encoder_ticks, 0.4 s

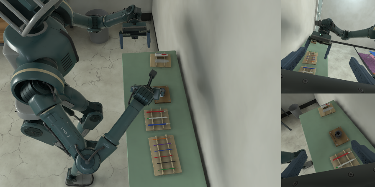R joints 46 47 -41 111 -91 70 -29, 463 -109 210, 17 70 -69, 97 -24 -1, 110. L joints 32 35 -20 111 115 -67 130, 416 61 323, -3 -99 -11, -100 3 -2, 110. Torso joints 371. Base. Camera 374 -865 1154, 4 61 -79, 100 -8 0
2573,2586,1576,3305,1016,2843,1718,110,2415,2445,1818,3315,3356,1283,3532,110,371,0,0,2048

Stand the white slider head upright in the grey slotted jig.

2582,2578,1556,3297,979,2882,1740,110,2413,2445,1818,3314,3356,1283,3530,110,372,0,0,2048
